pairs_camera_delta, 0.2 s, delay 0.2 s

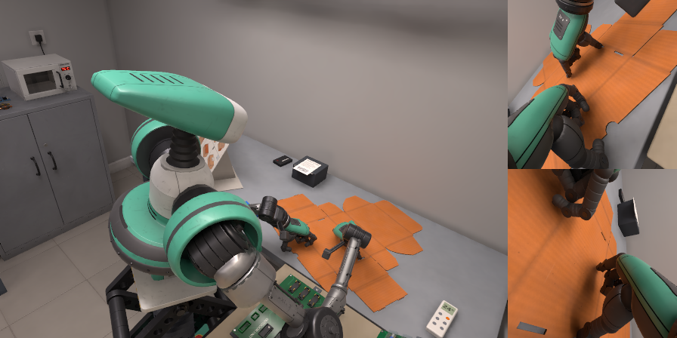R 328 270 1165, 41 64 65, -35 -54 76, 70, tips 6 -9 122, 14 108 122, 6 44 75, -10 41 66, -22 39 60. L 154 277 1152, 3 83 55, -96 17 -21, 32, tips 17 -14 107, 16 -77 108, 6 -44 74, -10 -40 66, -21 -39 60. Base. Camera 843, 5 -84 -54

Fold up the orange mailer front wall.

R: position x=-1 y=+17 z=+6 rotation rx=-1.9 ry=-0.7 rz=+0.7 grip=-15 thumb thumb_x=+11 thumb_y=+1 thumb_z=+1 index index_x=+9 index_y=-4 index_z=+2 middle middle_x=+0 middle_y=-1 middle_z=+1 ring ring_x=+0 ring_y=+0 ring_z=+0 little little_x=+0 little_y=+0 little_z=+0 | L: position x=+8 y=-4 z=+1 rotation rx=+0.5 ry=+0.1 rz=-0.7 grip=-16 thumb thumb_x=-2 thumb_y=-7 thumb_z=-2 index index_x=+0 index_y=+1 index_z=+0 middle middle_x=+0 middle_y=+0 middle_z=-1 ring ring_x=+0 ring_y=+0 ring_z=-1 little little_x=+0 little_y=+0 little_z=+0 | base forward=+0 left=+0 turn_left=+0.0
